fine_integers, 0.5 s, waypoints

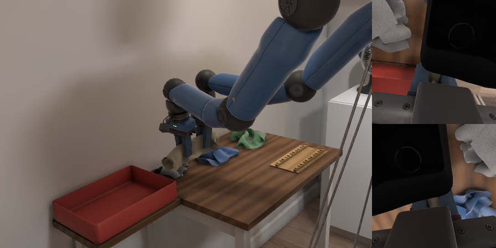R 613 -43 134, 0 12 -99, 100 0 0, 19. L 613 48 134, 0 -13 -99, -100 0 0, 19. Base. Camera -353 991 702, 67 -66 -33, -71 -70 -5
61282,-4331,13382,-21575,-21641,-1328,1902,61311,4850,13394,21580,-21563,1400,1870,0,0,0

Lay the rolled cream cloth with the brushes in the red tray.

61261,-4315,13400,-21564,-21662,-1326,1513,61301,4839,13443,21570,-21568,1409,1484,199,1709,-9
